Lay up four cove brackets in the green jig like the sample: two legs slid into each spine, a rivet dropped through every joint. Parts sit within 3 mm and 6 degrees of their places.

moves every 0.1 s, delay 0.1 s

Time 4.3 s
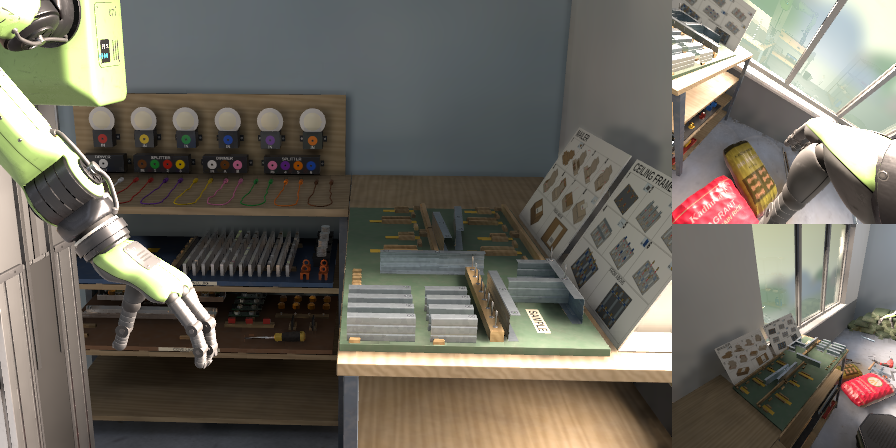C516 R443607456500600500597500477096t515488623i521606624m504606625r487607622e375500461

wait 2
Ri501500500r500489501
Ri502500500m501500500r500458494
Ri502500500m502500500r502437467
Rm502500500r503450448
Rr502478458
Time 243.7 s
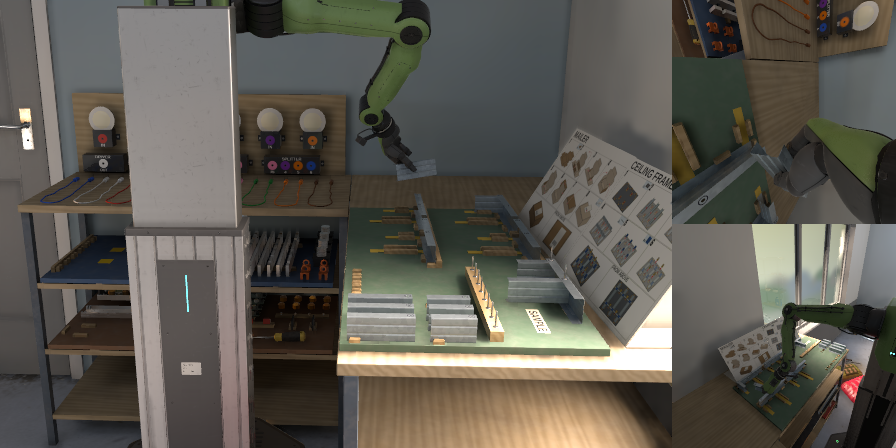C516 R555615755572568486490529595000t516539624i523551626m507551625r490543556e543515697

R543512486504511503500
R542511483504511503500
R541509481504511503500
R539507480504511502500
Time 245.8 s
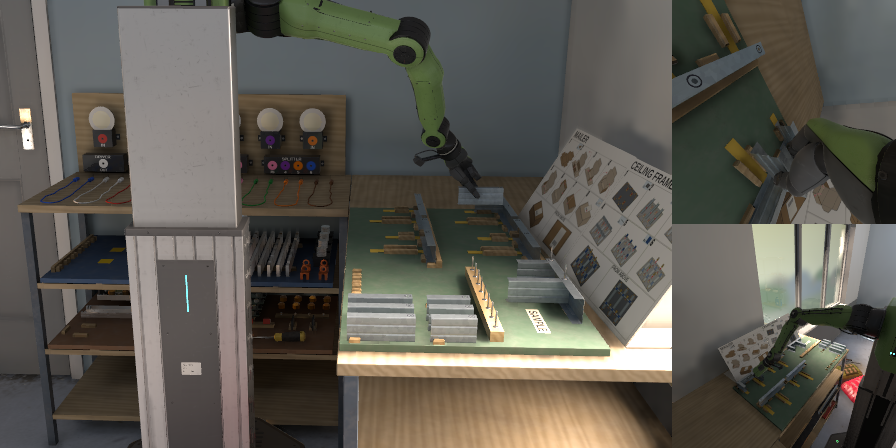C516 R595628732558577473521518596000t516539624i523550626m507551625r490543556e541525685

R499525499503499500500
R499520501502499500500
R500514502
R500511501501500500500
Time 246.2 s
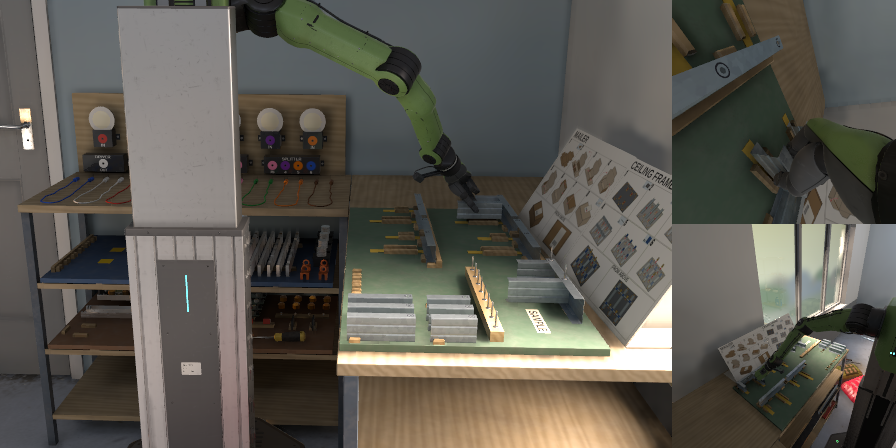C516 R594637731559578477520514597000t516539624i523550626m507551625r490543556e534541678

R500509500
R500505500
R500502500
R500502500500500500500
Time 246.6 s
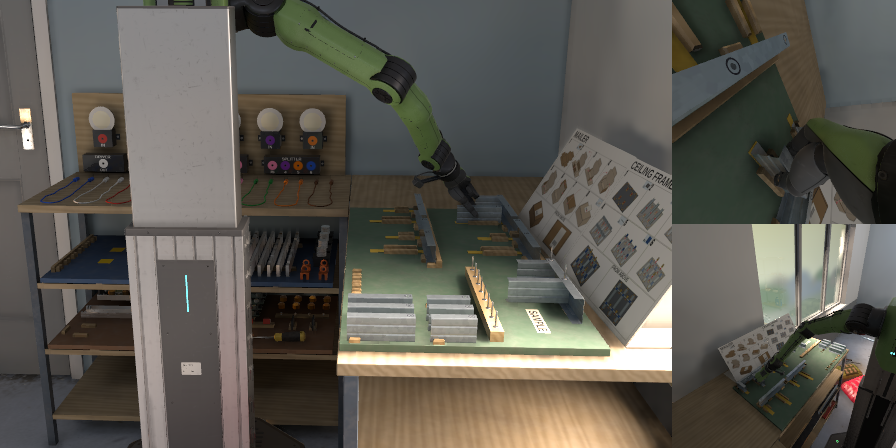C516 R594640732559578477520513597000t515539624i523550625m507550624r490543556e531546678

hold
hold
hold
hold
R503502500
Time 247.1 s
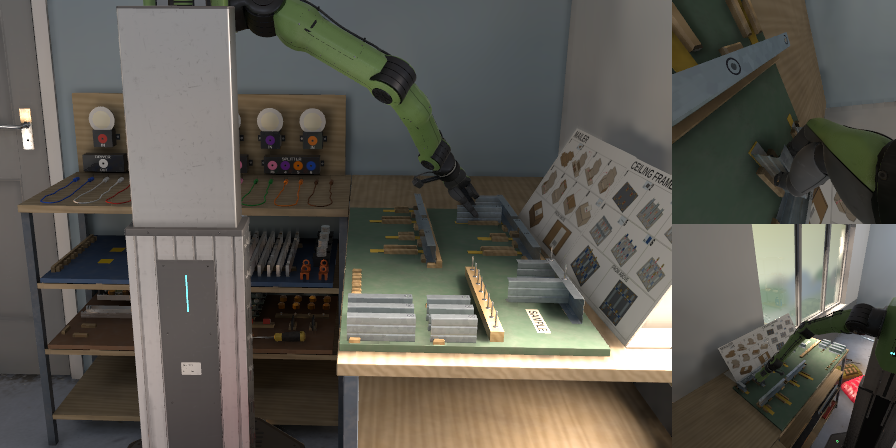C516 R594640732559577477520513597000t515538624i523550625m507550624r490543556e531546678

R506501500501500499500
R508501500
R509502500
R509502500502500500500
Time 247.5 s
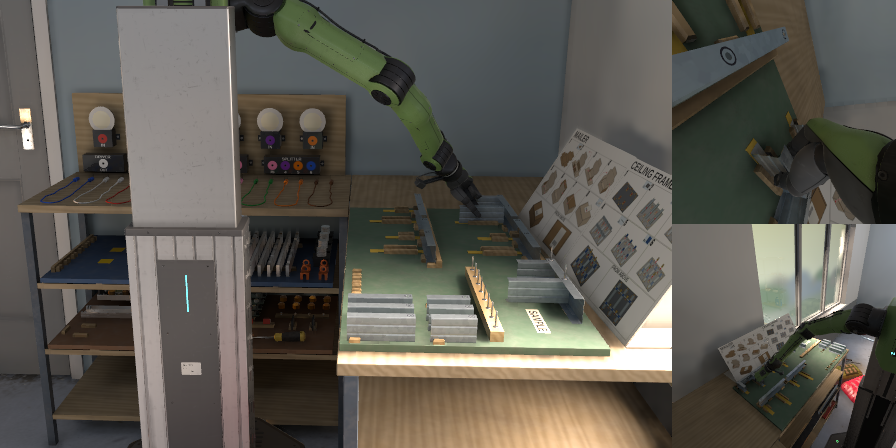C516 R596640732560577478520513597000t515538624i523550625m507550624r490543556e531547678

R509501499
R509502500501499500500
R509502500501500499500t504522491i498491496m499495497
hold
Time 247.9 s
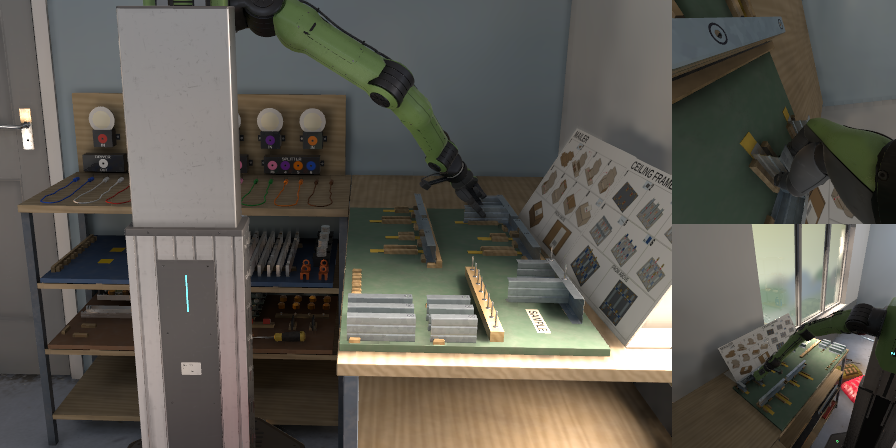C516 R599640731560577480519511598000t515538624i523549625m507550624r490543556e530549680

hold
hold
R502501500
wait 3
R501501500t502511496i499496498m500497499
Rt499500500i500499500m500499500
Rt500499500i500501500m500502500
R500500500t500498500i500503500m500503500
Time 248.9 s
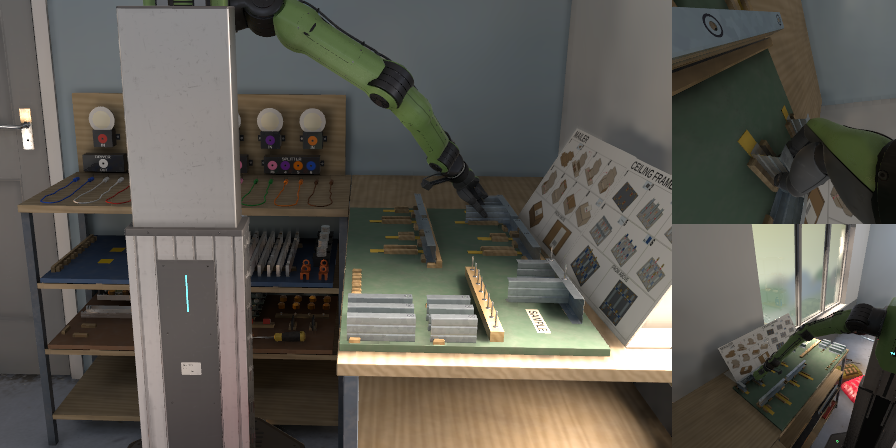C516 R600640731560577480520510597000t515538624i524550625m506551624r490543556e530549680

R500499501t501498499i500504499m500505500
R500499501t501494499i500513499m500509500r500499502
R500499502t501485500i500517499m500516501r500499505
Rt500488500i500517500m500514501r500499505
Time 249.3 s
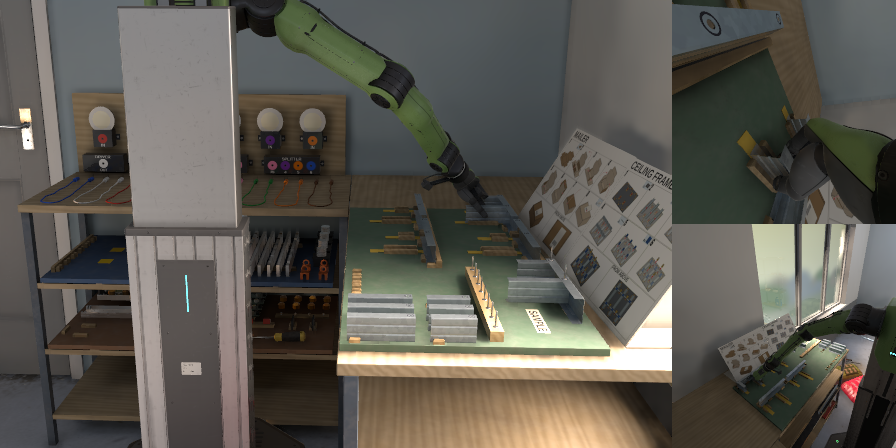C516 R600640732560577479520510597007t515533624i523554625m506556624r490543556e530549680

R500499502t500494501m500509501r500499505
R500500502i501507501r500499505
R500500503t500501500i501505501r500498504
R500499502500500500500i500501501m500501500r500499503
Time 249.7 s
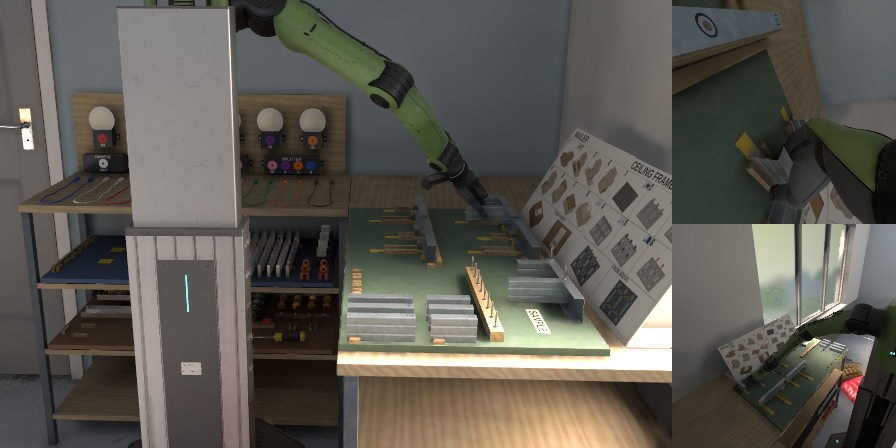C516 R600640733561577480520510597033t515522625i523570625m506570625r490541563e530549680

R499498502i500499500
R499496502
R500492501
R501486500
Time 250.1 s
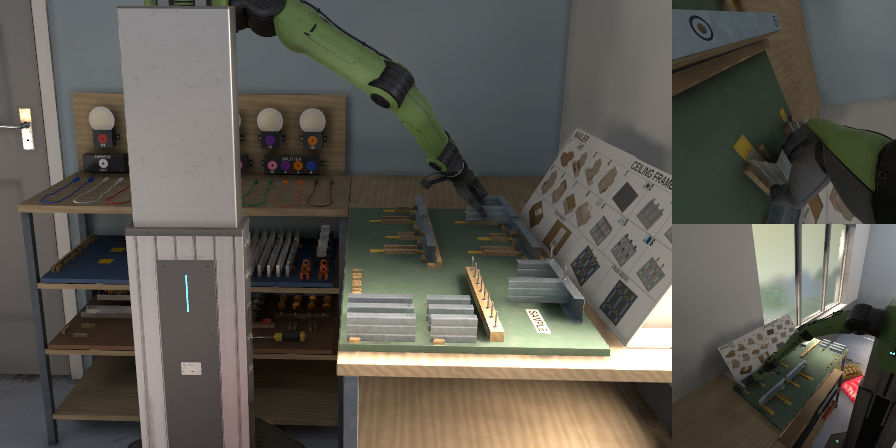C516 R600639733561577480520510597033t515523624i524571626m506571625r490540566e531549680

R500480500499500501500
R500476499498499502500
R498482497496493503500
R497490495493487503500
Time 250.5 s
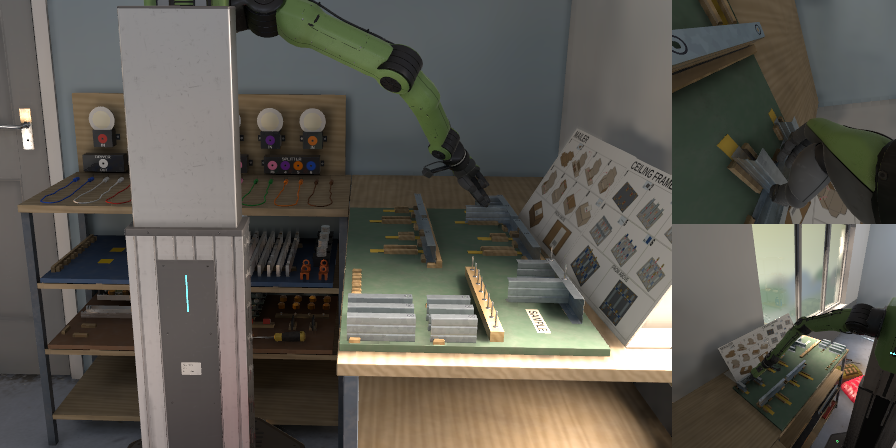C516 R601631733560577479519511597033t515523624i524571625m506571625r490540566e536538680

R496495494492484503500
R496496493492483503500
R496497493493483504500
R496497492493483505500
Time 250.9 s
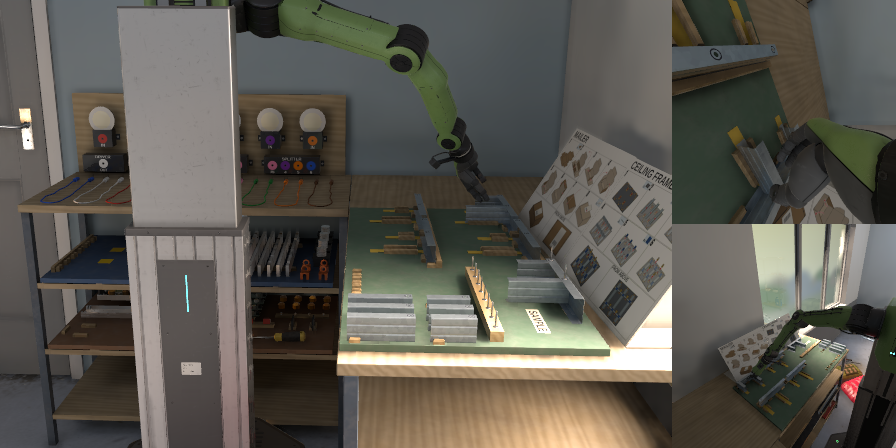C516 R599628731560578484497522597033t515523624i524571625m506571625r490540566e539528682

R496496491494484506500
R495496490496484508500
R494497489498485508500
R493497487500486508500
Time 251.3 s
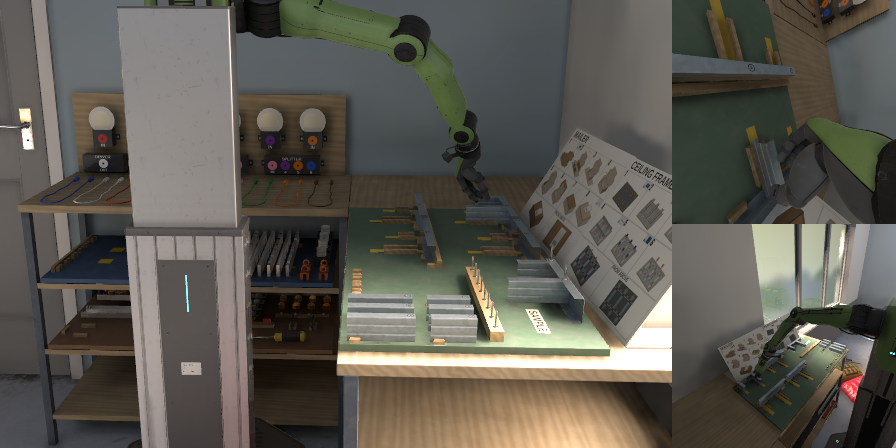C516 R597627728556583492470528591033t515523624i524571625m506571625r490540566e541524685

R491498485502486508500
R489498482503485508500
R487498480503485507500
R485499479504485506500
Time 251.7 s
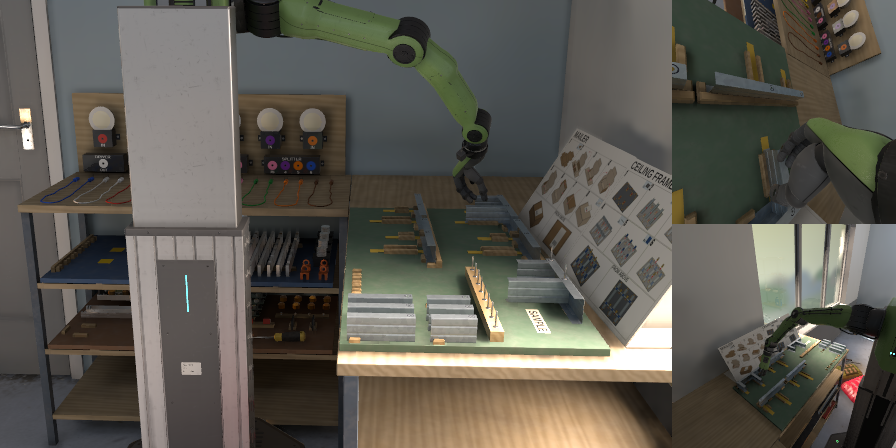C516 R593626722546589506448522583033t515523624i524571625m506571625r490540566e540525682

R486499482503487505500
R489498486502491504500
R494499493501495502500
hold
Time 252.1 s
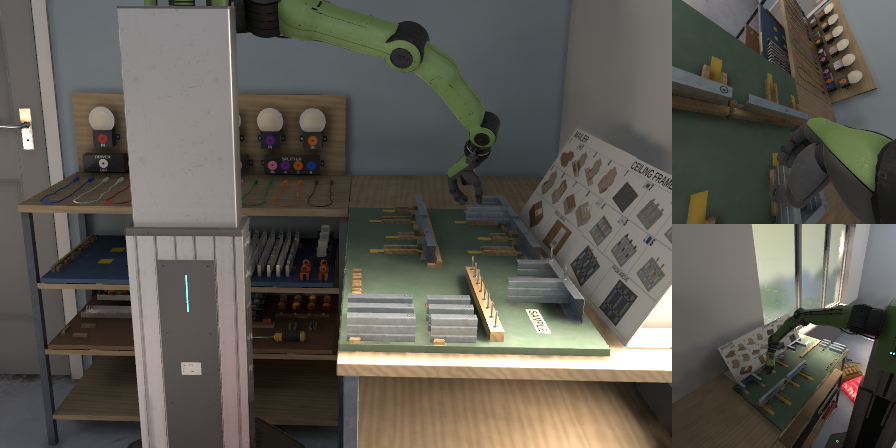C516 R587626715537591518432514572033t515523624i524571625m506571625r490540566e539527678

hold
hold
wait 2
R500499499
hold
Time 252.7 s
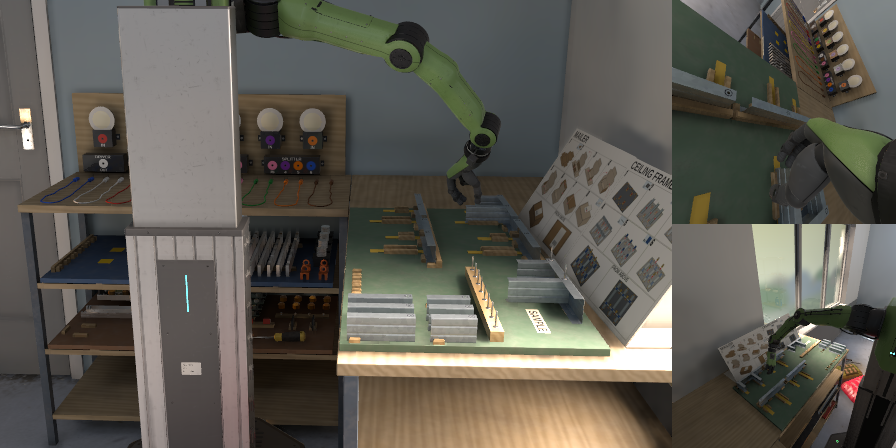C516 R587626714537591518431513571033t515523624i524571625m506571625r490540566e539528678

hold
hold
B500500498
B500500491
B500500480
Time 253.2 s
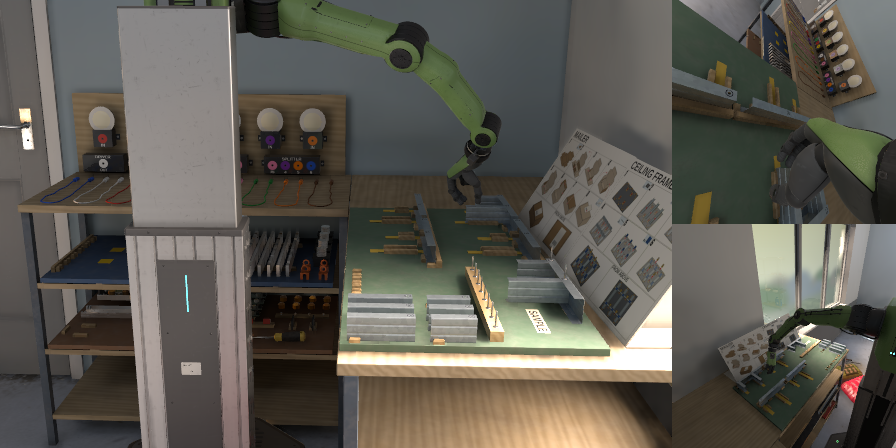C516 R587626714536591518431513571033t515523624i524571625m506571625r490540566e539528678

R500500499 B500500468
R500500498 B500500459
B500500450
R500500499 B500500442
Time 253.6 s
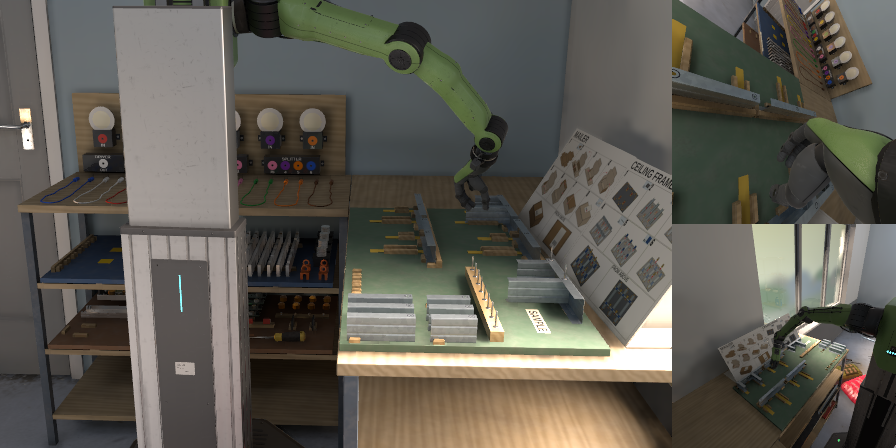C516 R589626696538591514439513578033t515523624i524571625m506571625r490540566e538528668

R500500499 B500500435
B500500430
R499500499 B500500426
B500500422
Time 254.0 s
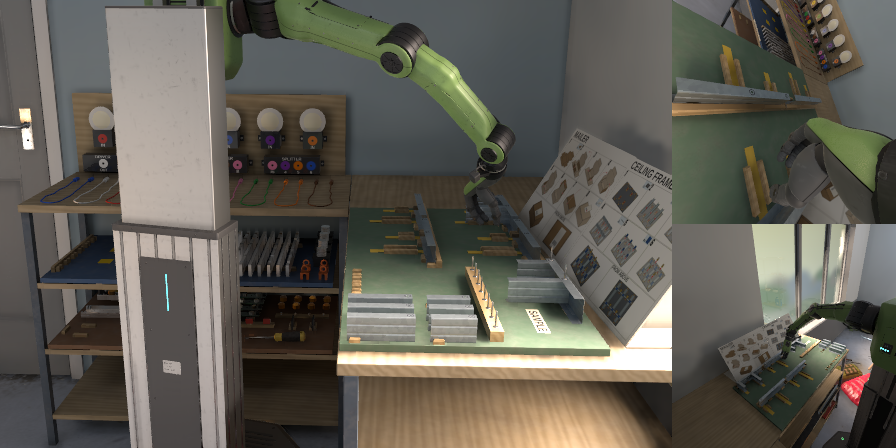C516 R589626661540591507456513589033t515523624i524571625m506571625r490540566e533528644

B500500420
B500500420
B500500421
B500500423
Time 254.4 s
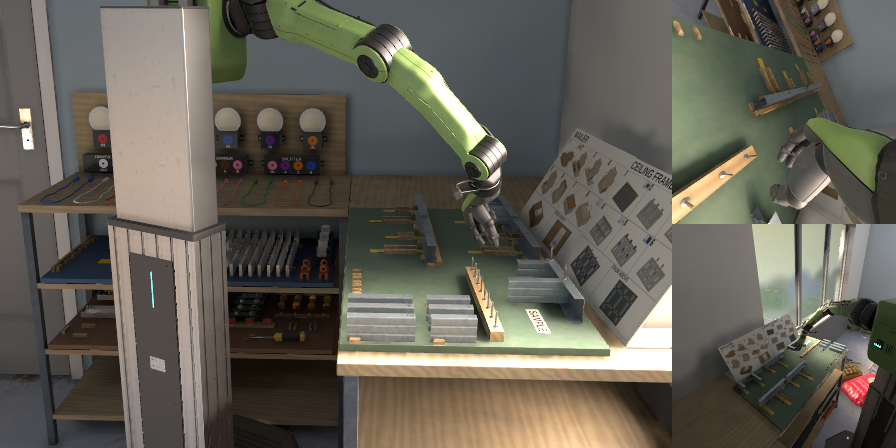C516 R579626620541591497478513597033t515523624i524571625m506571625r490540566e521528617

R500500500 B500500427
B500500432
B500500440
B500500447
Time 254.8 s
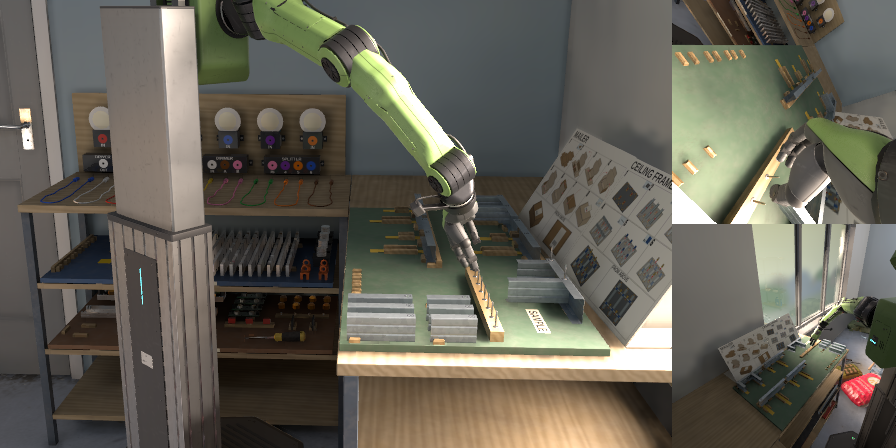C516 R564626589539591489497513599033t515523624i524571625m506571625r490540566e504528596

B500500455
R501500502 B500500464
B500500475
B500500485
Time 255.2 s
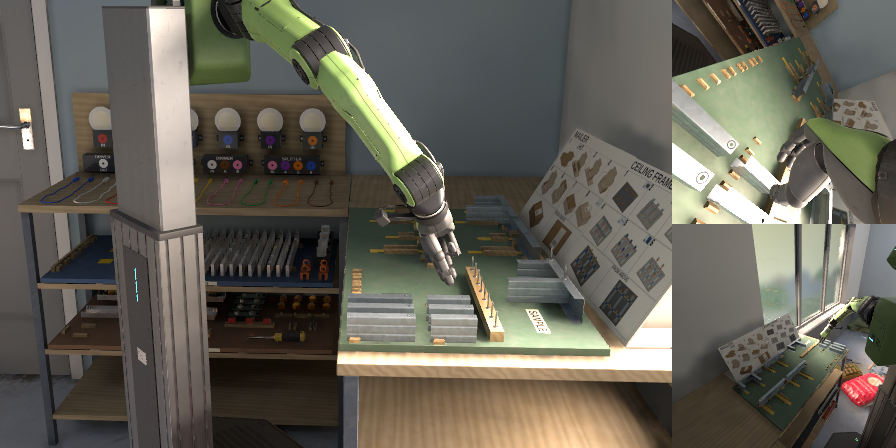C516 R549626569537591483512513598033t515523624i524571625m506571625r490540566e491528584

R501499502
hold
hold
R500500500
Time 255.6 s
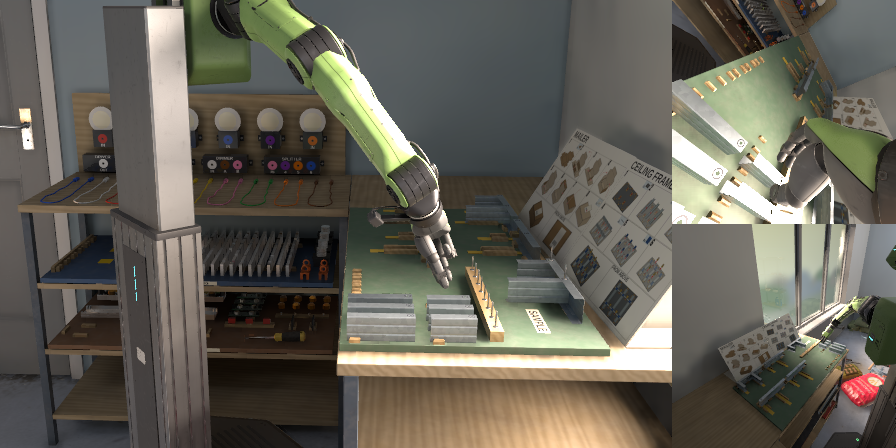C516 R547626567537591483513513598033t515523624i524571625m506571625r490540566e489528582

hold
hold
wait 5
R501504504499499498500t500502500i500499500m500499500
R501509508498498496500t500509498i499495499m500495498r500500499
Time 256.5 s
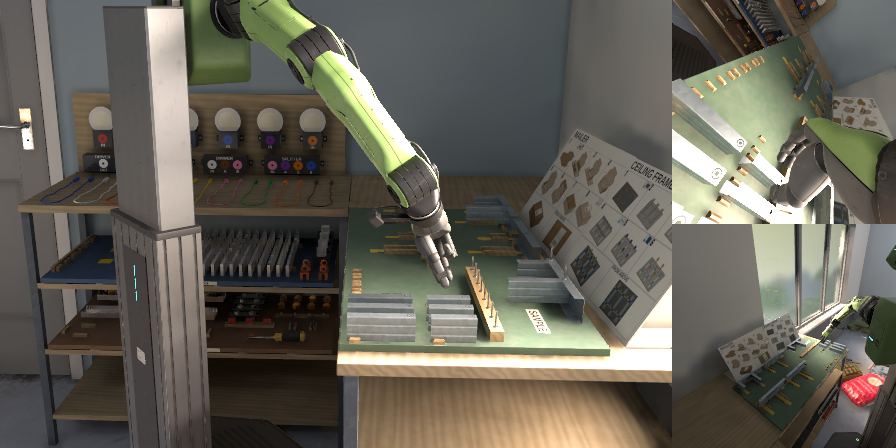C516 R547626567537591483513513598033t515523624i524571625m506571625r490540566e489528582

R500516507497499493500t500503500i500498500m500498500r500499500
R499521504496501490500t501509498i499495499m500495499r500500498
R498522502496502490500t500500501i500499500m500499500r500500501
R498518501497501491500t500496501i500501500m500501500
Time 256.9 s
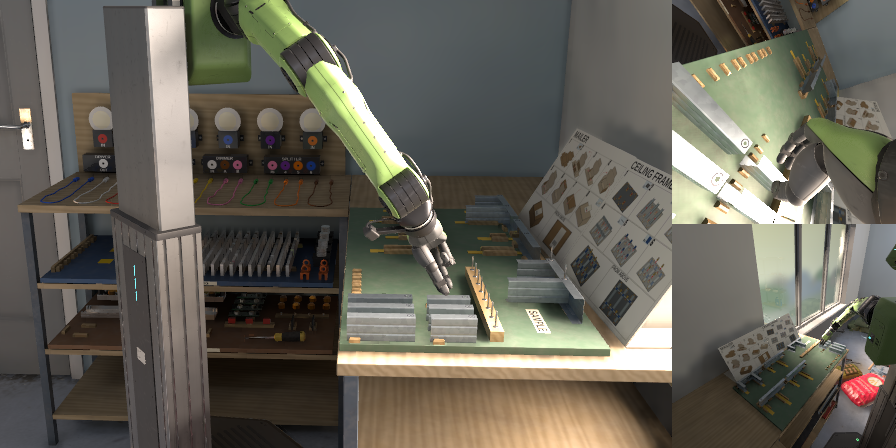C516 R548632569546586479514516598023t515529623i523567625m506567625r490540565e485532582

R498514500498501493500m500502501r500500501
R499510500499501494500
R500505501
R500501500
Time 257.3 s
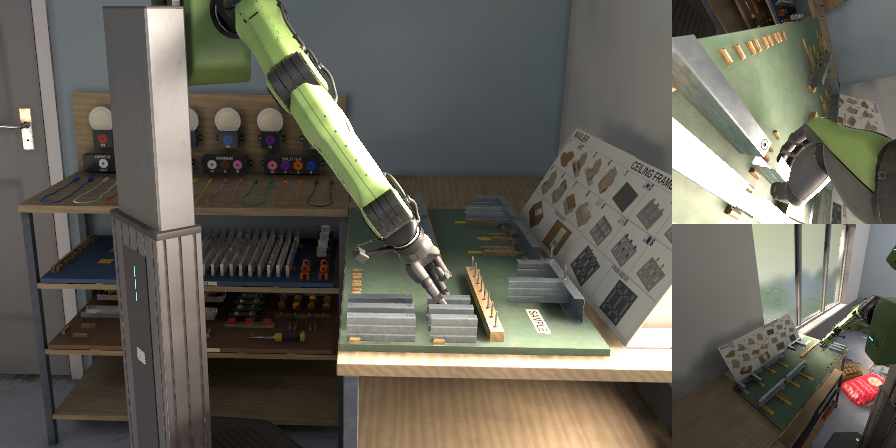C516 R547638569555580475518518597027t515526624i523568625m506568625r490540566e480540583

hold
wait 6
R499500500t500506500i500496500m500495500
R499501499499500499500
R500501498t500506500i500496500m500495500
